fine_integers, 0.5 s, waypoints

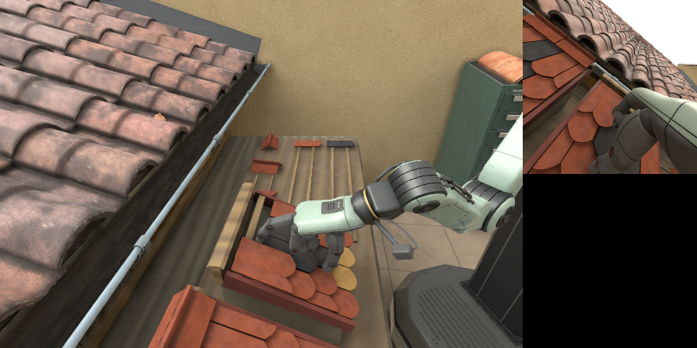R 755 113 990, 29 -12 -95, 88 -36 31, 82, tips 20 -1 149, 27 50 76, 5 149 145, -13 45 71. Base. Camera 862 491 1468, -10 -83 -55, -98 18 -10
75456,11274,99016,23800,15942,2551,8165,1966,-136,14878,2744,5004,7649,455,14875,14460,-1320,4518,7058,0,0,0

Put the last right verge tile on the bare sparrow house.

74294,4903,103983,23828,15999,2501,8244,1960,-146,14874,2745,5008,7685,448,14978,14470,-1313,4469,7098,0,0,0
